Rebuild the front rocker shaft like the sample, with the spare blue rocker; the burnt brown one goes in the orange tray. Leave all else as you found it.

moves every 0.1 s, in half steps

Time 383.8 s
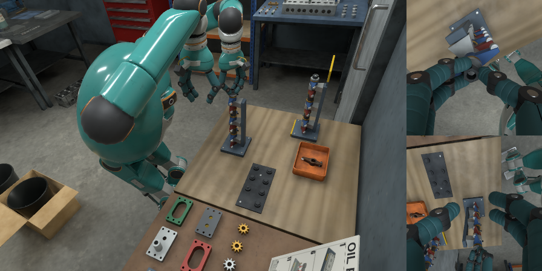C542 R488599397500600500414500550033t500474645i512525647m488525647e448569342 L513622441500600499410500457006t500512645i512489646m488488647e514581514

Re497498503 L500502503499614501500e500498503
L500502503499616501500
L500502503497616500500e500498506
L500502503497614500500e500496506
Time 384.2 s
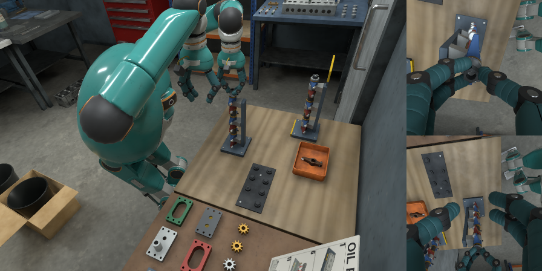C542 R488599397500600500414500550033t500474645i512525647m488525647e447569342 L513622442500600499409500542006t500512645i512489646m488488646e515581515

L500502503500614500500
L501502501500608500500t500492497i500505498m500505499
L501500499499568501500t500497499i500502499m500502499
L500498497t500501500i500499500m500499500
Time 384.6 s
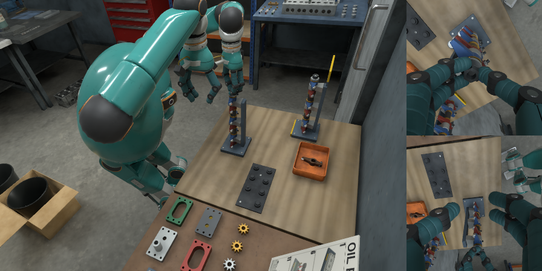C542 R488599397500600500414500550033t500474645i512525647m488525647e447568342 L513622442500600499459500591007t500512645i512489646m488487647e515584514

Lt500502500i500498500m500498500
L500496497500492500500t500503500i500496500m500497500
L500498497500452500500t500503500i500495500m500496500
L499498499503408500500t500505500i500495501m500495500e491476505
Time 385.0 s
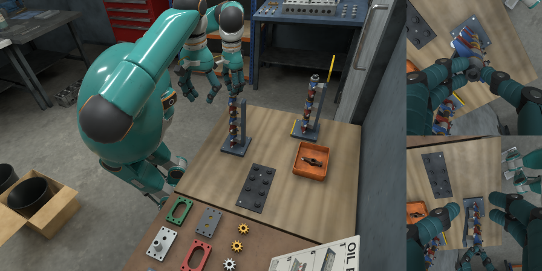C542 R488599397500600500414500550033t500474645i512525647m488525647e447568342 L513622442500600499447500585014t500516645i512485646m488484647e515583514

L499498499503388500500t500505500
L501498499500386500500t500503500m500498500
L501502499500386500500i500498500
L501498499501386499500i500499500e489472500
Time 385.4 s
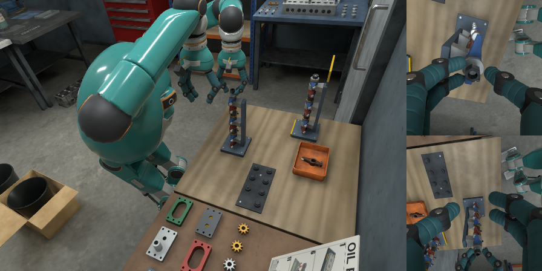C542 R488599397500600500414500550033t500474645i512525647m488525647e447568342 L513622441500600499401500515022t500520645i512482647m488481647e513578515

L501500499501384499500
L501500499500384500500
L500498500500386500500e486470502
L503500500501386501500
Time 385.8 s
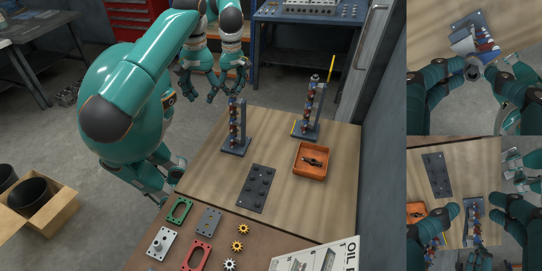C542 R488599397500600500414500550033t500474645i512525647m488525647e447568342 L513622441501600500425500434022t500520645i512481647m488481647e511572515

L503500500500386500500
L501500501501386499500
L501500501501384499500
L501500501500384500500e482470498
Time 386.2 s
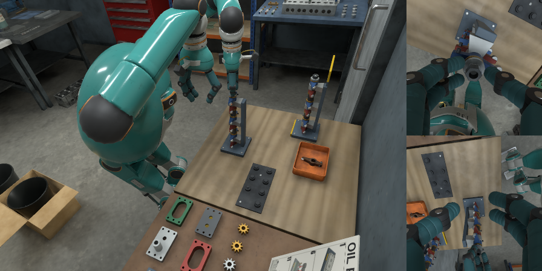C542 R488599397500600500414500550033t500474645i512525647m488525647e447569342 L514622441501600500502500400022t500520645i512481647m488481647e508567515

L501500501500386500500
L501500501501386501500
L500500500501386501500
L500500500501386499500e476468495
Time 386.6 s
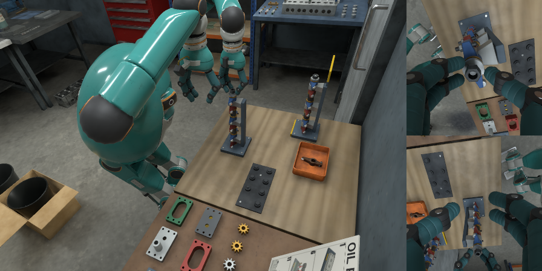C542 R488599397500600500414500550033t500474645i512525647m488525647e447569342 L514622442500600500578500437022t500520645i512481647m488481647e504561515

L500500503501386499500
L499500501500386500500
L499502501500386500500e473470492
L499500501500386500500t500496500i500504500m500505500
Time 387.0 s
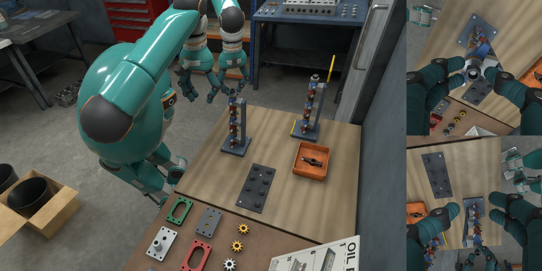C542 R488599397500600500414500550033t500474645i512525647m488525647e447569342 L514622442500600500598500519022t500520645i512481647m488481647e498554514

L500500503500386500500t500495500i500505500m500506500
L500500503501392501500i500505500m500506500
L501500501501434501500t500495500i500505500m500503500
L501500501500478500500t500495500i500505500m500501499
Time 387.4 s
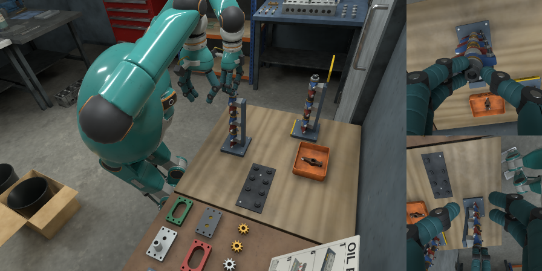C542 R488599397500600500414500550033t500474645i512525647m488525647e447568342 L514622442499600500562500579012t500515645i512487647m488485647e493549512

L501500501t500495500i500505500
Lt500501500i500506500
L500500500500508500500i500507499
L500502500500548500500t500498499i500503498e535534514
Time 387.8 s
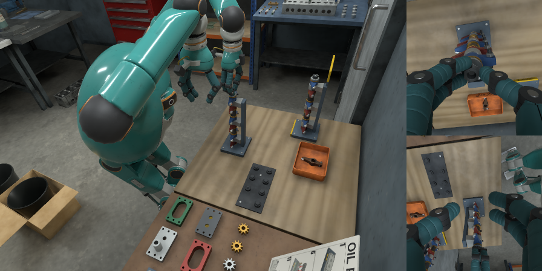C542 R488599397500600500414500550033t500474645i512525647m488525647e447569342 L514622442499600500562500578010t500514646i512490648m488485647e493549512

L503502500500592500500t500492498i500504498m500504499
L506500497500612500500t500489496i500506497m500507498
L503500494499616499500t500488495i500510496m500510496
L500500494497616500500m500511496
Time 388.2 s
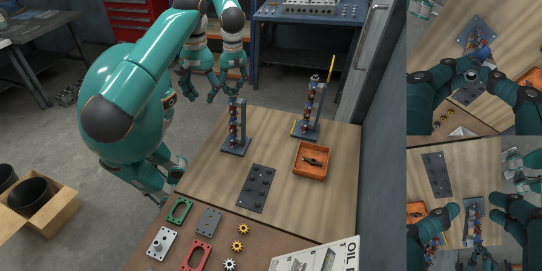C542 R488599398500600500414500550033t500474645i512525647m488525647e447569342 L514622442500600501599500512007t500512645i512490647m488484647e502558515

L500500494499614501500
L499500496500614500500i500509496
L497500494499616499500
L496500496499616501500
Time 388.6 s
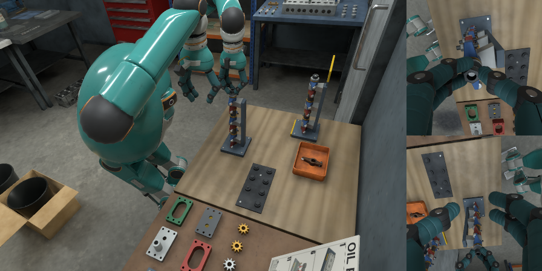C542 R488599397500600500414500550033t500474645i512525647m488525647e447569342 L514622441501600501573500432007t500512645i512491647m488485647e507565515

L494500497499616501500e513520499
L494500497499616501500e507512499
L493500498500616500500
L494500500499616499500
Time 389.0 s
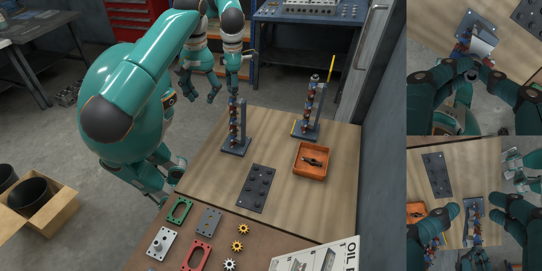C542 R488599397500600500414500550033t500474645i512525647m488525647e447569342 L514622441501600500494500400007t500512645i512491647m488485647e509570515

L493500501499616501500
L493500501499616501500e510520502
L494500503500616500500i500508497
L496500504500616500500
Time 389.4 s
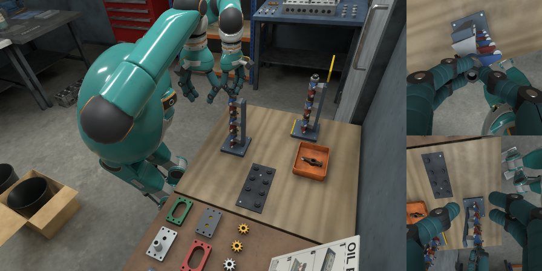C542 R488599397500600500414500550033t500474645i512525647m488525647e447569342 L513622441501600499420500441007t500512645i512491647m488485647e512575515

L496500504499616501500
L497500506499616501500
L497500506500616500500
L500500506500614500500e506516497
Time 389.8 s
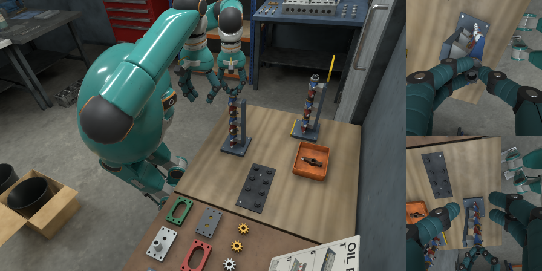C542 R488599397500600500414500550033t500474645i512525647m488525647e447569342 L513622441500600499403501524007t500512645i512491647m488485647e515581515

L500500506500614500500e500498506
L503500506500616500500e500498503
L503500506500608500500t500492497i500506498m500508498
L503500503500566500500t500497499i500502499m500503499
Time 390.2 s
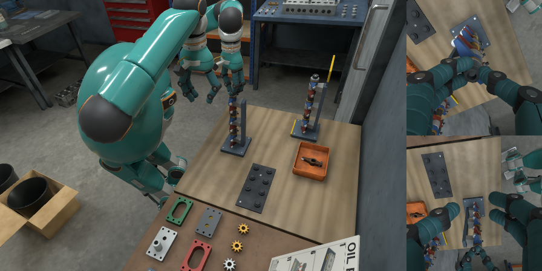C542 R488599397500600500414500550033t500474645i512525647m488525647e447568342 L513622442500600499454501589007t500512645i512491647m488485647e515583515

L503498500501524501500t500501500i500499500m500499500
Lt500502500i500498500m500498500
L501498499500492500500t500503500i500497500m500497500
L501498499500450500500t500504500i500496500m500496500
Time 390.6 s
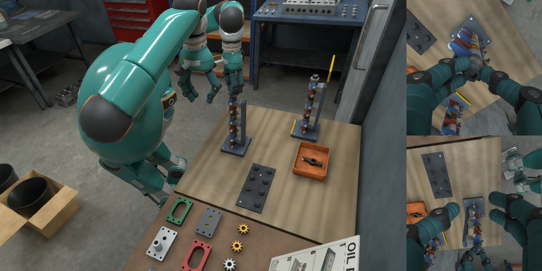C542 R488599397500600500414500550033t500474645i512525647m488525647e447568342 L513622442499600500462500593013t500515646i512488647m488483647e515583514

L500498500501406499500t500506499i500492499e491474505
L499498499501388499500t500504500m500499500
L499500499501386501500t500502500i500496500
L500502500501384501500
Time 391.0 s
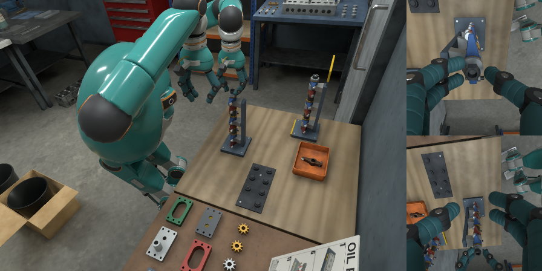C542 R488599397500600500414500550033t500474645i512525647m488525647e447568342 L513622442500600500408500539022t500520646i512481646m488480647e513578515

L501500499500384500500e489472503
L500498497501384499500
L499498499500384500500
L501498499500384500500
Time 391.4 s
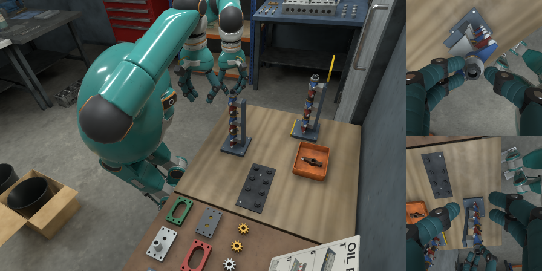C542 R488599397500600500414500550033t500474645i512525647m488525647e447568342 L513621441500600499411500454022t500520646i512481647m488481647e511573516

L503502500501386501500e484470501
L501500499501386499500
L500500500501384499500
L501500501500384500500
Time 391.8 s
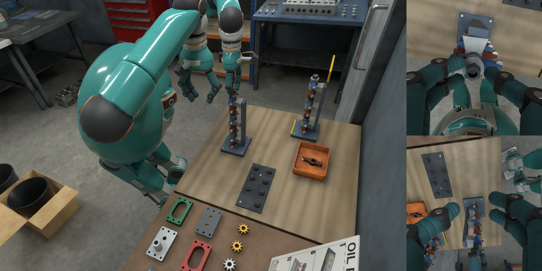C542 R488599397500600500414500550033t500474645i512525647m488525647e447568342 L514622441501600500479500402022t500520646i512481647m488481647e508566515

L503500500500384500500
L501500501501384501500e479470495
L501500501501386501500
L501500501501386499500
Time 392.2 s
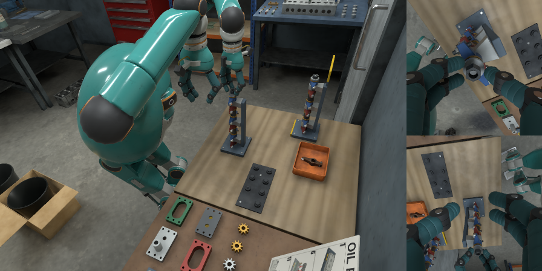C542 R488599397500600500414500550033t500474645i512525647m488525647e447569342 L514622441500600500561500421022t500520646i512481647m488481647e504561515

L501500501501384499500
L499500501500384500500e473468492
L500500500500384500500
L499500501501386501500
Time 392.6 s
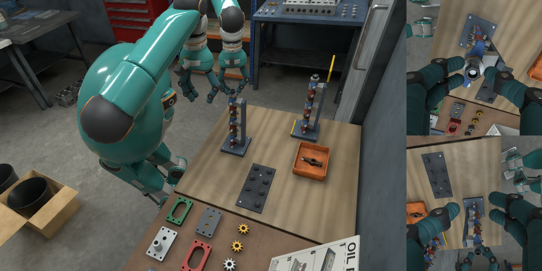C542 R488599397500600500414500550033t500474645i512525647m488525647e447569342 L514622442500600500600500497022t500520646i512481647m488481647e498554514

L500502503501386501500t500495500i500505500m500505500
L501500501501384499500t500494500i500506500m500506500e466468488
L501500501501392499500t500494500i500506500m500506500
L500498503500434500500t500494500i500506500m500506500
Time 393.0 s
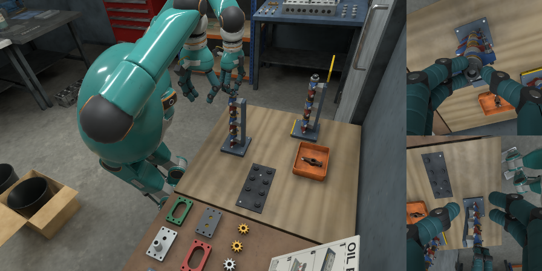C542 R488599397500600500414500550033t500474645i512525647m488525647e447568342 L514622442500600501568500573013t500515646i512486647m488485647e492548511

L500500503500478500500t500494500i500506500m500501500
Lt500497499i500502499m500504499
L501502501500500500500t500494497i500505498m500508497
L500502500500508500500t500491495i500508496m500511495
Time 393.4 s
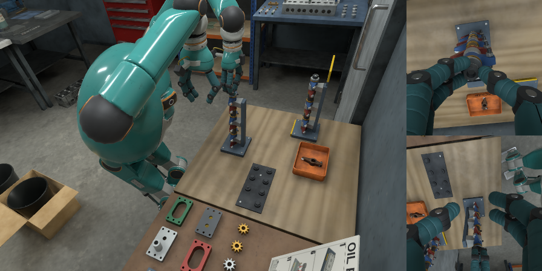C542 R488599397500600500414500550033t500474645i512525647m488525647e447569342 L514622442500600500560500580009t500513646i512488647m488485648e491547511

L501502499500546500500t500493496i500506497m500509496e536532515
L501500499500586500500e556552521
L503500497499602501500t500492497
L501500499500606500500t500491497i500506498m500508497
